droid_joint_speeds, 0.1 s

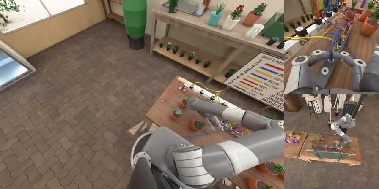R joints 45 78 53 124 100 -137 114, 542 -183 77, 34 -82 -47, -92 -39 1, 2, tips 0 -15 158, 30 124 158, 0 10 160, -30 124 157. Torso joints 747. Base. Head 35 61. Camera -6 194 859, 40 28 -87, 57 -82 0

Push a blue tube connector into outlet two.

[0.00, 0.00, 0.00, 0.00, 0.00, 0.00, 0.00, 1.00, 0.000, 0.039, -0.026, 0.000, -0.018, 0.016, 0.000, -0.058, -0.047, 0.000, -0.009, 0.008, 0.000, 0.000, 0.000, 0.00, 0.00, 0.00]
